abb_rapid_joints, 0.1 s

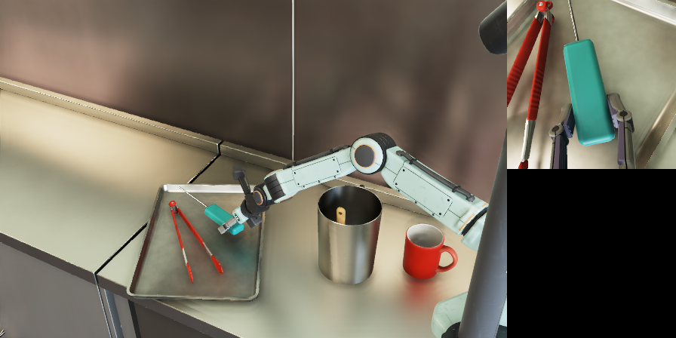R joints -19 70 21 66 20 3 171, 551 277 41, 59 21 -78, 35 -94 1, 35. Camera -482 628 975, 75 -30 -58, -40 -92 -4
MoveAbsJ [-19.3,70.4,21.2,66.0,19.7,3.1,170.6], vmax, fine, tool0;
g_MoveTo 35.4;

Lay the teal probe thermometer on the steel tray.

MoveAbsJ [-18.0,74.0,24.9,63.9,21.6,0.8,167.6], vmax, fine, tool0;
g_MoveTo 1.4;
